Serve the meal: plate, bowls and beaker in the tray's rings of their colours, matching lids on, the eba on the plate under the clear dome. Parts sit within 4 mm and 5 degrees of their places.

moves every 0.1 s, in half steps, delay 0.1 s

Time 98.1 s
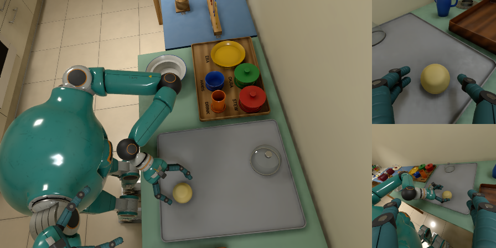C562 R430658269561550561553531421126t500425646i512574647m488574647e411690192 L472728301562569462439512422092t500555645i512446646m488446647e464695392

L511528493t500485500i500512500m500512500
L508520496t500487500i500512500m500512500
L503510497t500493500i500512500m500512500
Lt500508500i500501500m500501500
Lt500506500i500500501m500501500
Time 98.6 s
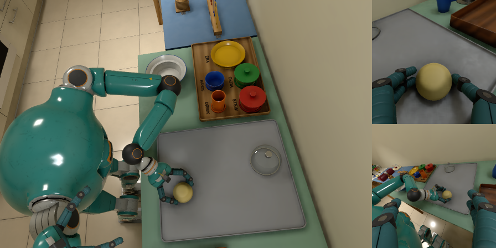C562 R430658269561550561553531421126t500425646i512574647m488574647e411690192 L474732300562569462439512422069t500545646i512459646m488458647e464697392

Lt500502500i500501500m500501500
L500500500t500494500i500506500m500506500
Lt500496500i500503500m500503500
Lt500490500i500505500m500501500
Lt500501500i500505500m500499500
Lt500501500i500505500
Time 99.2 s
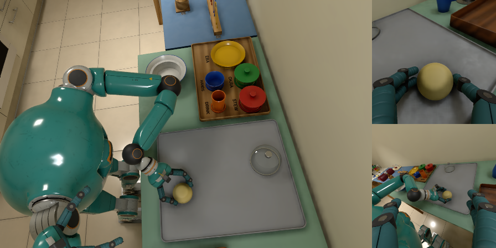C562 R430658269561550561553531421126t500425646i512574647m488574647e411690192 L474732300562569462439512422066t500544646i512462647m488459647e464697392

Lt500498500i500501500m500503500
Lt500493499i500502499m500505499
hold
Lt500493499i500503499m500506499
Li500504500
Lt500494500m500507500
hold
L500498500
L500486500
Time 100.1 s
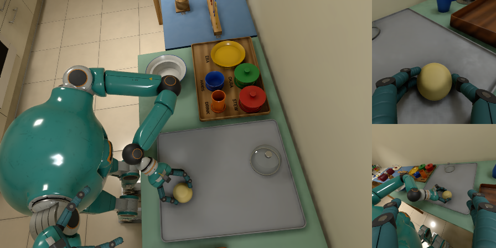C562 R430658269561550561553531421126t500425646i512574647m488574647e411690192 L474732300562569462439512422060t500541645i512467647m488461646e464697392

L500474504
L505464517498498499500
L512460532498494499500
L519460554500490500500t500493499i500503499
L524464573502486501500
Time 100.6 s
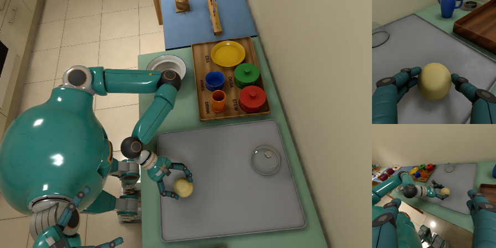C562 R430658269561550561553531421126t500425646i512574647m488574647e411690192 L476723307564568464442512419059t500541645i512468646m488461647e464692397

L528464585500484500500
L532464593500482500500
L531464595500482500500
L531464595500482500500
L533466595500482500500i500504500m500506500
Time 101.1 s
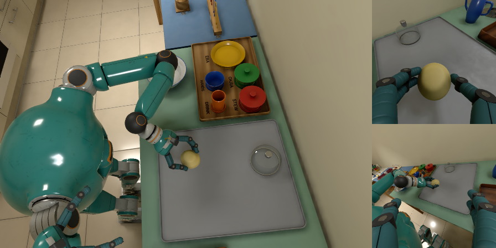C562 R430658269561550561553531421126t500425646i512574647m488574647e411690192 L484714332568568474456511411057t500539645i512468646m488462647e460686418

L533468595502482501500
L533472595502482501500
L533476597500482500500
L534480600500482500500e445474576
L534484598501482498500e442472572
